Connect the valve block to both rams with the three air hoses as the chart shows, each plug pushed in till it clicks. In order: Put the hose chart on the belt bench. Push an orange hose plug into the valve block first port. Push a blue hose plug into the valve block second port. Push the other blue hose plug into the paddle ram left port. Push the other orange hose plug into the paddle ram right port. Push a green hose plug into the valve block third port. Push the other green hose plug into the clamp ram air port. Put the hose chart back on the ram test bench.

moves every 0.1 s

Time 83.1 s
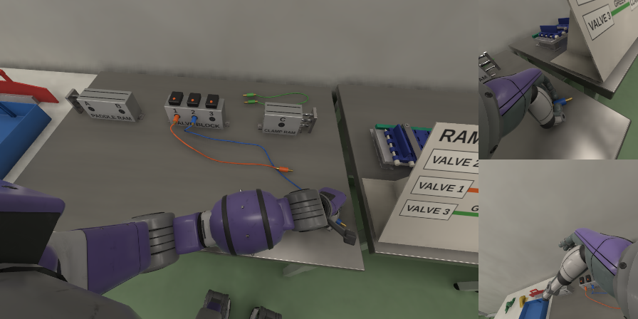C557 R496498314407523529530500595096t515488623i521606624m504606625r487607622e593533277 L562641293530593479442500419004t518467605i519440605m506457573r490460565e458601271 E516557

L500505500i499495503m500500501r500500501
L500503500t499505502i498494503
Li499498501
Lt500501500
hold
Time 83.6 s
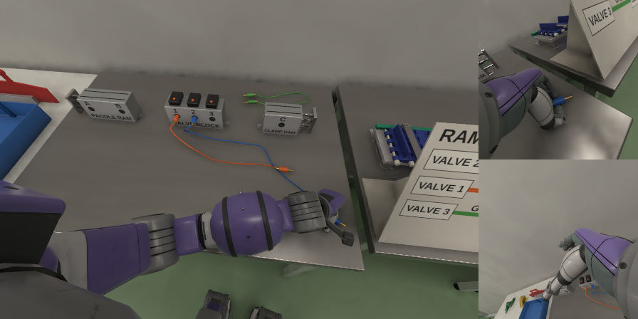C557 R496498314407523529530500595096t515488623i521606624m504606625r487607622e593533277 L562643293530593479442500419010t518471606i517435608m506457574r490460566e458601271 E516557

hold
Lt500496500i501505500
hold
Lt500496500i501505500
Li500505500
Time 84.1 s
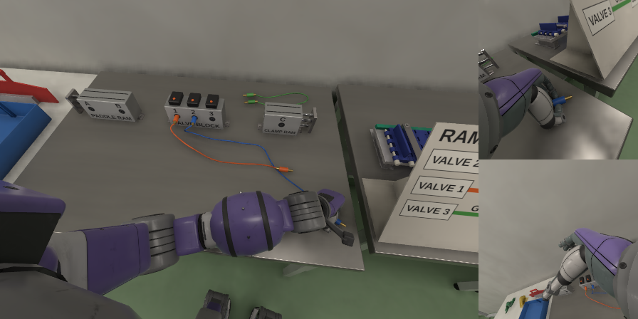C557 R496498314407523529530500595096t515488623i521606624m504606625r487607622e593533277 L562643293530593479442500419004t518468606i518440608m506457574r490460566e458601271 E516557

Lt500501500i500502499
Lt500495497i501506496m500500498r500500498
Lt501489494i502510493m500500497r500500497
L500500500i502510495m500500497r500500497
Lt500495498i501505498m500500497r500500497
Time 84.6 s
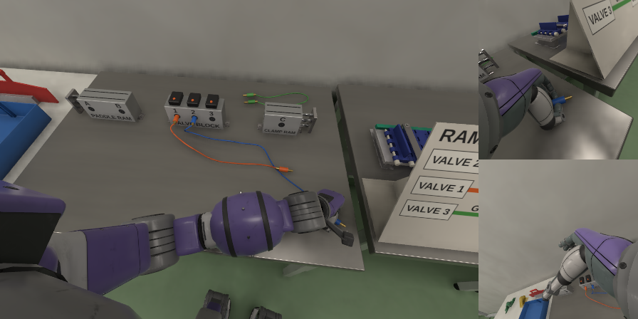C557 R496498314407523529530500595096t515488623i521606624m504606625r487607622e593533277 L562643292530593478442500419002t518466605i519442606m506457571r490460564e458601271 E516557

Lt500498499i500504499m500500497r500500497
Li500504498m500500497r500500497
Lm500500497r500500497
L500499500m500500497r500499497
L500498500
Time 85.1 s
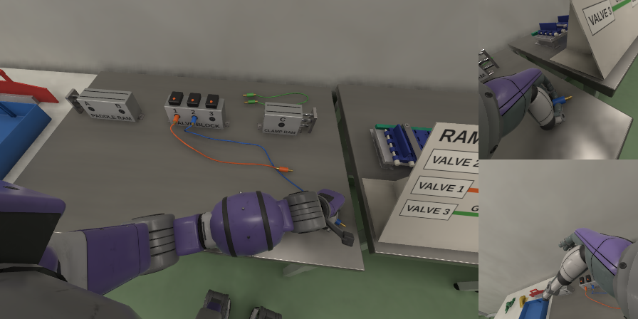C557 R496498314407523529530500595096t515488623i521606624m504606625r487607622e593533277 L562643292530593479442500419002t518466606i518441607m506456567r490459559e458601271 E516557

L500495500m500500497r500499498
L500491500
L496486502500499500500
L490480506499496500500m500499499r500499499
L477479510499492501500e484500503
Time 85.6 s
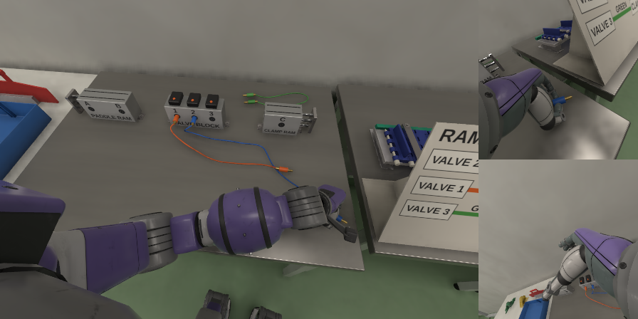C557 R496498314407523529530500596096t515488623i521606624m504606625r487607622e593533277 L560636294531593479444500417002t518466605i518441607m506456564r490458557e457601271 E516557

L462482516498488501500t500497498i501505497m500499499r500499499e472501501
L453486519498485500500t500495498i501507497e465501496
L448490520498484500500t500494497i501508496e462500493
L447495520499484501500t501492496i502509495e462498491
L447498520499484501500t501491495i502510494e463497490
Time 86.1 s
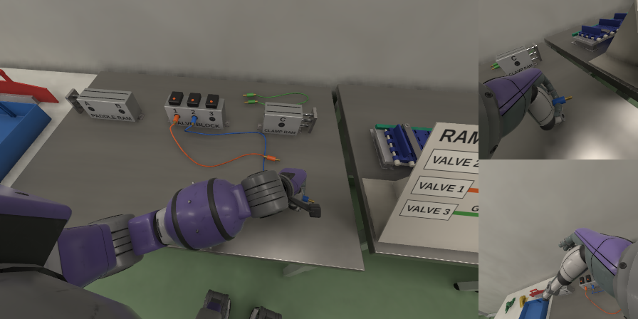C557 R496498314407523529530500596096t515488623i521606624m504606625r487607622e593533277 L536629304535592485467497406002t518466605i518442607m506455563r490457556e439601269 E516557

L448499520499484500500t501490495i502511494e463495490
L447500520499484500500t501490495e463493489
L447500520499484501500t501488494i503513493e465490489
L448501519499484501500e467489490
L448502519500484501500e467488490
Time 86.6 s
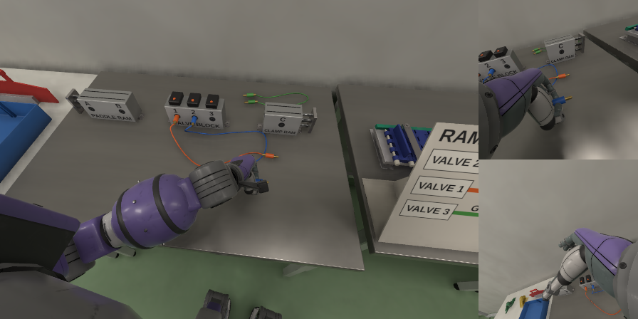C557 R496498314407523529530500596096t515488623i521606624m504606625r487607622e593533277 L508629315538592494497495400002t518466605i518442607m506455563r490457556e419596264 E516557

L448503519500485501500
L448502520499485500500
L448503519499484500500t501492496i502509496
L448503519500484501500t501493497i502508497e475484491
L449503519500484501500t500495498i501507497e477483494
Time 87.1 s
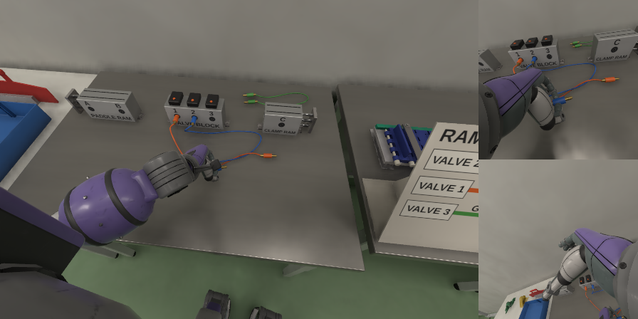C557 R496498314407523529530500596096t515488623i521606624m504606625r487607622e593533277 L483630325538592503523494403002t518466605i519442608m506455563r490457556e404588258 E516557

L449503520499484500500i500507497
L447503520499484500500
L447503519499484501500t501495498
L449503519500484501500
L448503519500484501500e488487498
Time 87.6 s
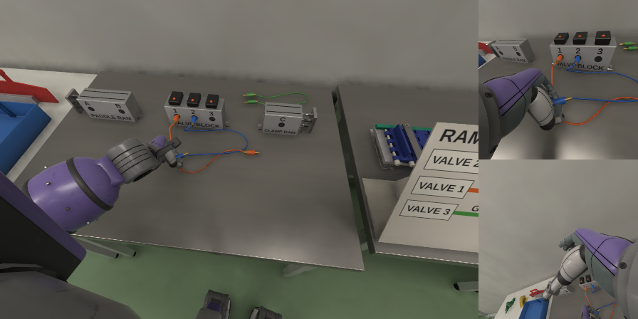C557 R496498314407523529530500596096t515488623i521606624m504606625r487607622e593533277 L452632337535593514553493415003t518466606i518442608m506455563r490457556e394580255 E516557

L448502519500484501500e489487500
L447502520500484501500e492490501
L448503520499484500500t501494497e495494501
L448502520499483500500i502507496e497495503
L448500520500483500500i501507496e498496505
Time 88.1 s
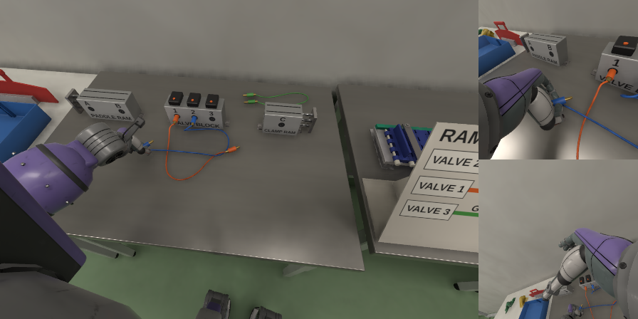C557 R496498314407523529530500595096t515488623i521606624m504606625r487607622e593533277 L426633347530593521573492432003t518466606i518442608m506455563r490457556e390575256 E516557

L448500520500484501500i501508495e499497507
L449501519500484501500t501492497i502509495e501499510
L449500520500483501500t500493497i501508496e503500513
L448500520500483500500t501492496i502509495e505500516
L448499521500483500500t501491495i502510494e506500519
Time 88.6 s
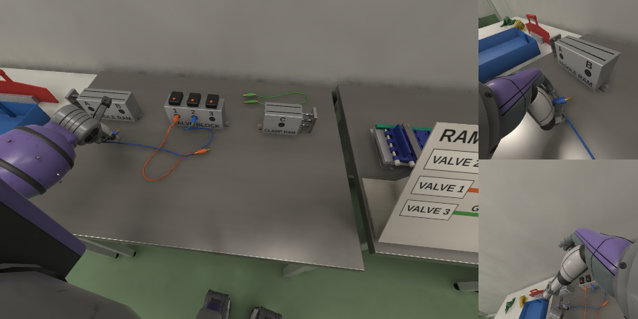C557 R496498314407523529530500595096t515488623i521606624m504606625r487607622e593533277 L396633359522593530591491460002t518466606i518442608m506455563r490457556e391574262 E516557

L448497521500483501500t501489495i502512494e508500523
L453498518499484501500t501488494i502513492e509500524
L462497515500487501500e508498522
L472498511500490501500i503513492
L480498508500493501500
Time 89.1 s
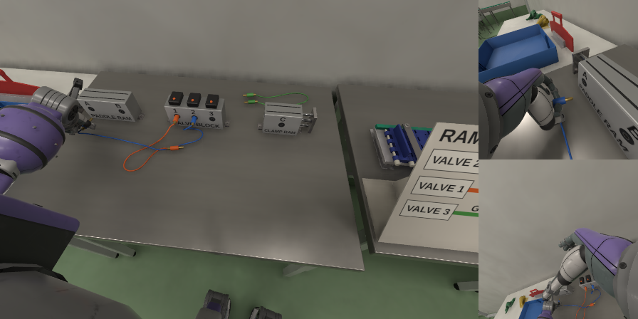C557 R496498314407523529530500595096t515488623i521606624m504606625r487607622e593533277 L373632369514593534598491485002t517466606i519442608m506455563r490457556e395573273 E516557

L489499505500496500500
Lt502491496i502509495
Lt501495498i501506497
hold
hold
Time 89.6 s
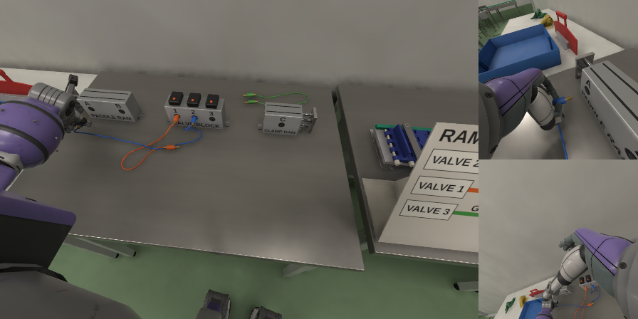C557 R496498314407523529530500595096t515488623i521606624m504606625r487607622e593533277 L370632370512593534599491488003t518466606i518442608m506455563r490457556e396573276 E516557

hold
hold
L500499507500499501500
L500499514499498501500
L500500517499497500500
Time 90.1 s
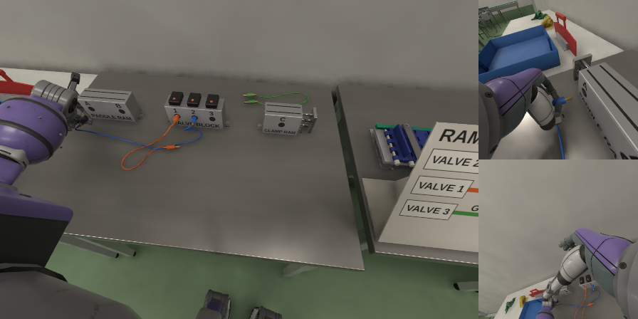C557 R496498314407523529530500595096t515488623i521606624m504606625r487607622e593533278 L370632373511593534599492490003t518466606i518442608m506455563r490457556e399573279 E516557

L501500516499497500500
L501500512
L501500508
L500500505
L500500504
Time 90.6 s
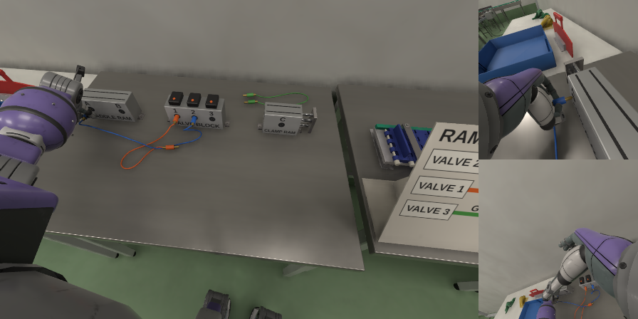C557 R496498314407523529530500595096t515488623i521606624m504606625r487607622e593533277 L370632379510594534599492492003t518466606i518442608m506455563r490457556e404572287 E516557

L500500504
L501500504
L501500503
hold
hold
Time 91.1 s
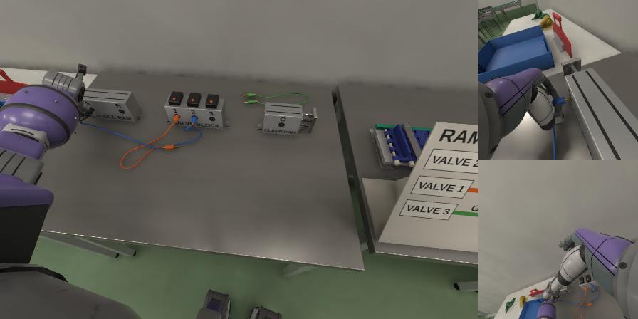C557 R496498314407523529530500595096t515488623i521606624m504606625r487607622e593533277 L370632380510594534599492492003t517466606i518442608m506455563r490457556e405572288 E516557

Lt501493497i501508496
Lt501490495i502511494
Lt502484491i503516490m500500501r500500501
L500500501t504479487i505520486
L500500502t504477486i505522484
L501500504
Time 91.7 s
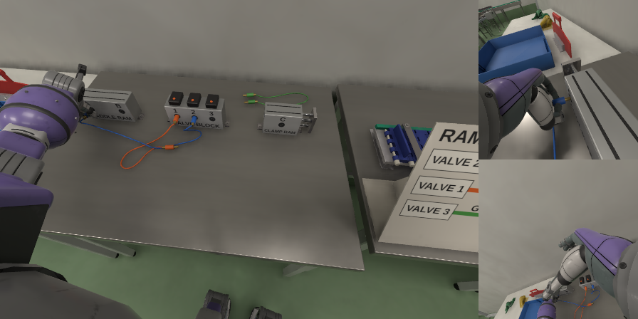C557 R496498314407523529530500595096t515488623i521606624m504606625r487607622e593533277 L370632380510594534599492492002t517466606i518443607m506455563r490457557e405572289 E516557

L502499506m500500499r500500499
L504499508
L505499510
L506500510
L508499512
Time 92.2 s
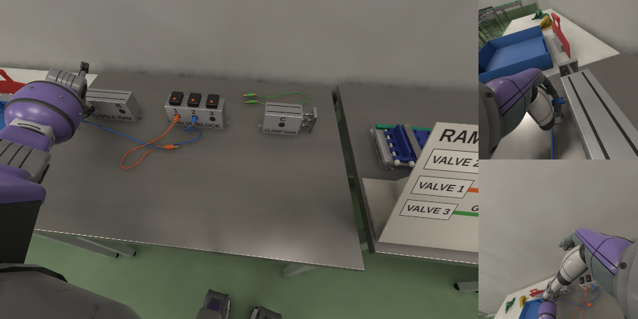C557 R496498314407523529530500595096t515488623i521606624m504606625r487607622e593533278 L371632383510594533599492493001t516465605i518442607m506455563r490457556e408571292 E516557

L509499513
L508499513
L506499511
L506499510
L506499510
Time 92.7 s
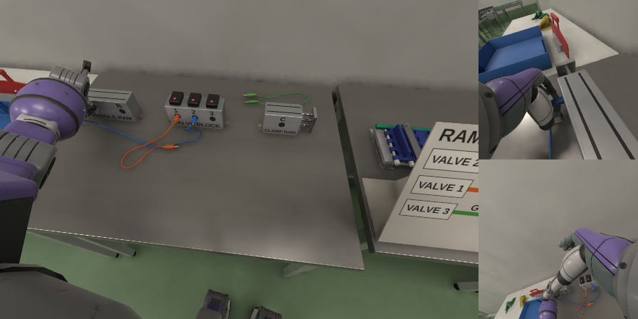C557 R496498314407523529530500595096t515488623i521606624m504606625r487607622e593533278 L372632385510594533599492494001t515464605i518442608m506455563r490457556e410570295 E516557

L506499510
hold
hold
L504499506
L503499503
L501499501
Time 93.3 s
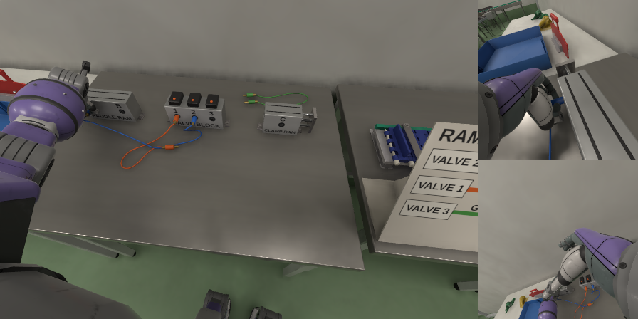C557 R496498314407523529530500595096t515488623i521606624m504606625r487607622e593533278 L371632384510594534599492493001t515464605i518442608m506455563r490457556e409571294 E516557

L500500499
L500500499
L500500499
L500500499
Lt503480487i504521486
Lt502484490i503517489m500499499r500499499
Lt502488493i503513492m500499498
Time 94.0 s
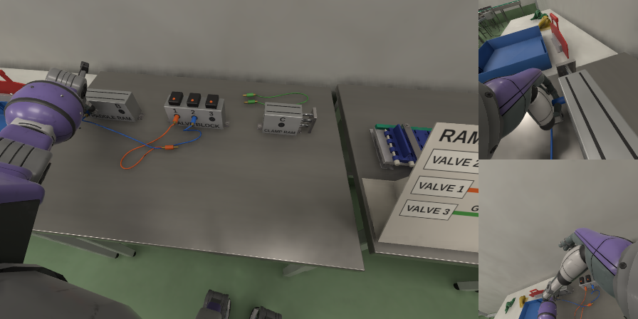C557 R496498314407523529530500595096t515488623i521606624m504606625r487607622e593533277 L371632383510594534599492492001t517465606i519442608m506455563r490457556e408571292 E516557

Lt501492496i501509495m500500499
Lt500497499i501503499m500501501
Lt500501500i501500500r500501501
Li501500500
Lt500501499i500499499
Lt500502500i500498499
Lt500506500i499494500m500500502r500501501
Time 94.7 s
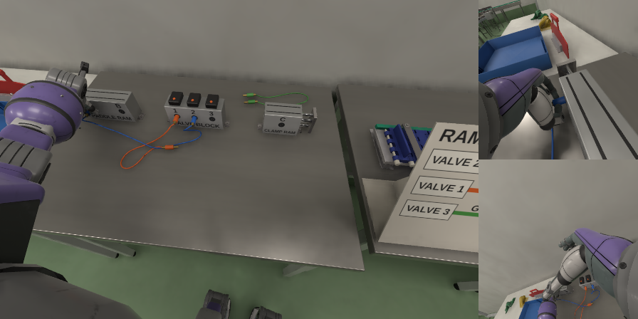C557 R496498314407523529530500595096t515488623i521606624m504606625r487607622e593533277 L371632383510594534599492492005t517468606i519439608m506455562r490457556e408571292 E516557

Lt500509502i499492500m500501506r500501505
Lt500506501r500501506
Lt500501500i499498500m500500506r500501505
Lm500500506r500501505
Lm500500505r500501504
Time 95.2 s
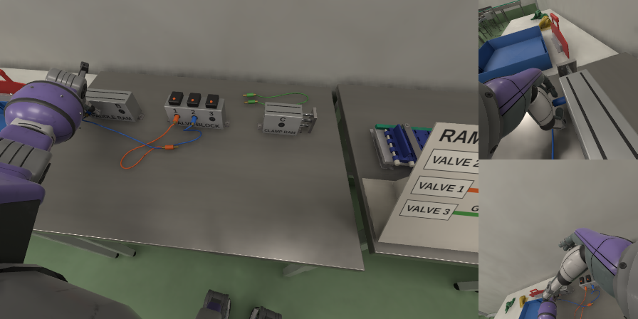C557 R496498314407523529530500595096t515488623i521606624m504606625r487607622e593533277 L371632383510594534599492492015t517474607i517432608m506456571r490459563e408571292 E516557

hold
hold
L499495499t499506500i499494500r500500501
L499489496t499511502i499489500
L498484493t497515508i498485508
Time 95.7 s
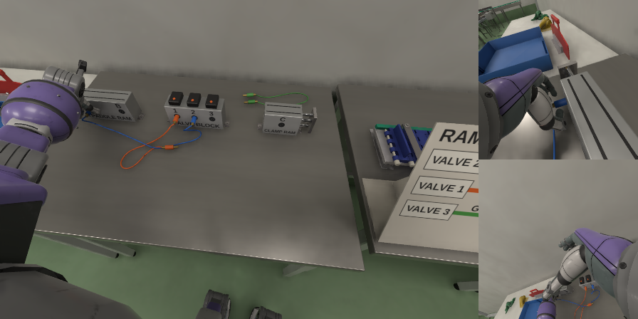C557 R496498314407523529530500596096t515488623i521606624m504606625r487607622e593533277 L371630382510594534599492492023t516479607i516427608m506456574r490460566e406571290 E516557

L498483490500501500500t498512510i499490509
L498482490499505499500i499493508
L499483490499509499500
L503483490500513498500t501501502e477490478
L507483487500517498500
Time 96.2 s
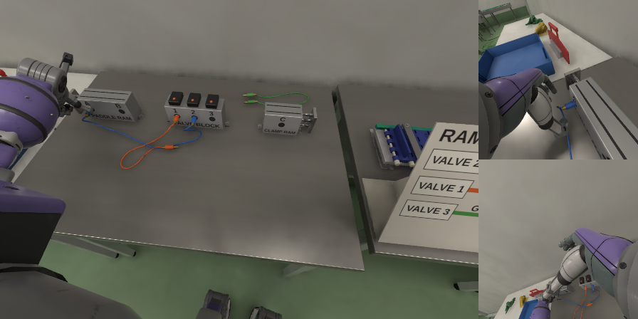C557 R496498314407523529530500596096t515488623i521606624m504606625r487607622e593533277 L371621377515594532598491481041t515492617i515414619m506456574r490460566e396569281 E516557

L512485487500519498500
L516490487501520498500
L520495488501520498500
L523498488501520498500
L525501488501519499500
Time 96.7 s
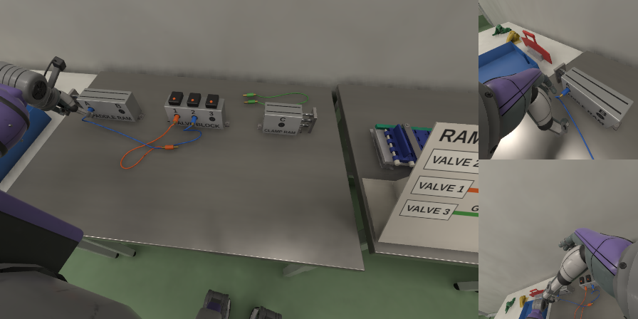C557 R496498314407523529530500596096t515488623i521606624m504606625r487607622e593533277 L379616370527593526586489451041t515492618i515414619m506456574r490460566e387564268 E516557

L527505488501519499500
L529507488502519499500
L531508489502519499500
L534510488502519499500
L535511488502519500500
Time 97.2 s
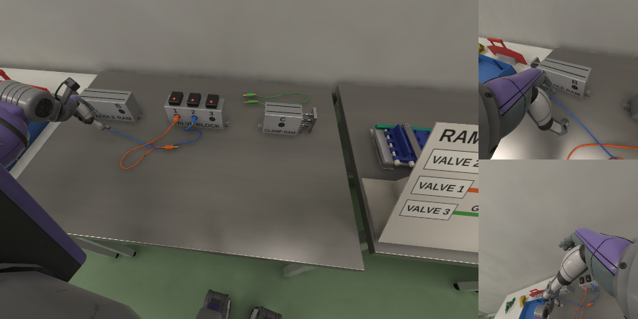C557 R496498314407523529530500596096t515488623i521606624m504606625r487607622e593533277 L397619363536592517561491421041t515492618i515414619m506456574r490460566e384564261 E516557

L535512488502519500500
L536513488502519500500e498499495
L538513486502519500500e498498496
L537512486503519501500
L537510486503519501500
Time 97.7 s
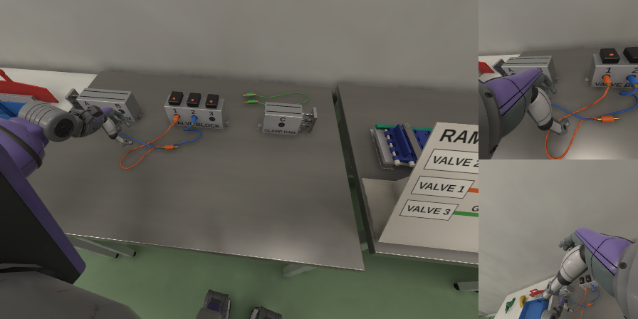C557 R496498314407523529530500596096t515488623i521606624m504606625r487607622e593533277 L416626355539592508530495405041t515492618i515414619m506456574r490460566e384564258 E516557

L537510485502518501500
L531507487502516501500
L523505489502513502500
L516502492501509501500
L510501495501505500500
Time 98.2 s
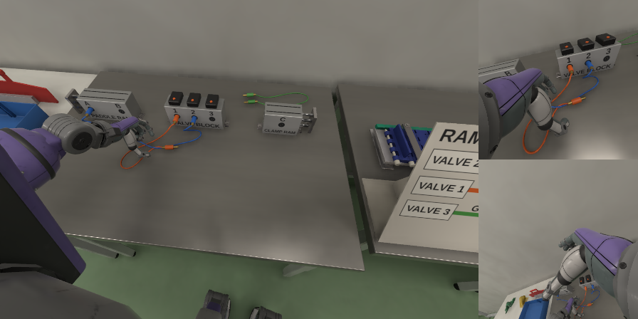C557 R496498314407523529530500595096t515488623i521606624m504606625r487607622e593533277 L431629348537593501504499400041t515492618i515414619m506456574r490460566e384564258 E516557

L505500498500502500500
hold
hold
L500500500
L501501500
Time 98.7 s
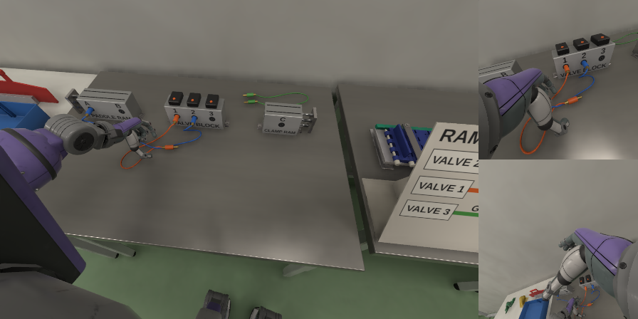C557 R496498314407523529530500595096t515488623i521606624m504606625r487607622e593533277 L432629348537593500502499400041t515492618i515414619m506456574r490460566e384564258 E516557

L509505499
L517509499501498500500
L521511499501497500500
L521512499
L513511500500499501500
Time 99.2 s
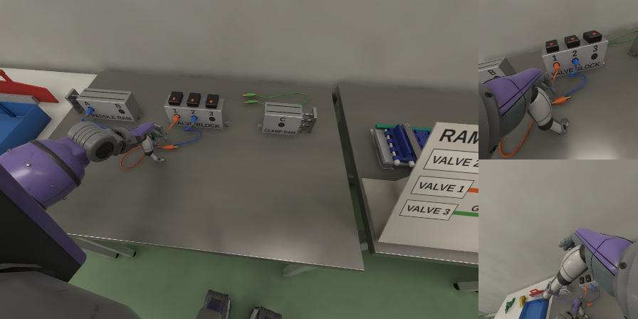C557 R496498314407523529530500595096t515488623i521606624m504606625r487607622e593533277 L441634347537593502504500400041t515492618i515414619m506456574r490460566e389573257 E516557

L505511500
L500509498
L500506496
L501503493
L501500489
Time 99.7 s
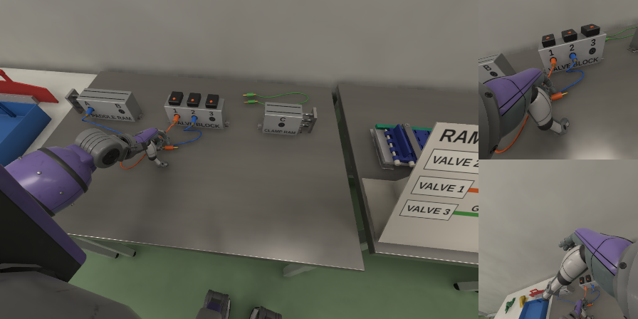C557 R496498314407523529530500595096t515488623i521606624m504606625r487607622e593533277 L442638345536593502505500400041t515492618i515414619m506456574r490460566e391576256 E516557

L500500486
L501500486
L501501487
L501500488
L501500490
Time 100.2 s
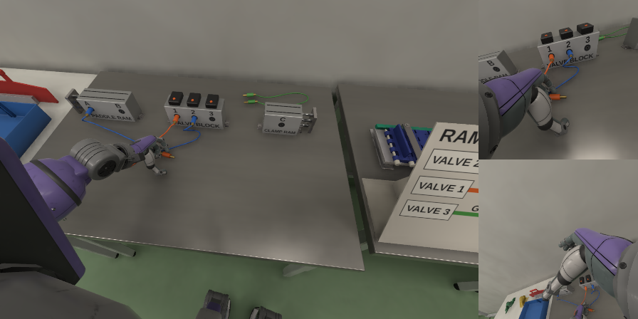C557 R496498314407523529530500596096t515488623i521606624m504606625r487607622e593533277 L442638338536593502505500400041t515492618i515414619m506456574r490460566e390575250 E516557

L500500493
L500500497
hold
hold
L500495501500499499500t500498496i500503496
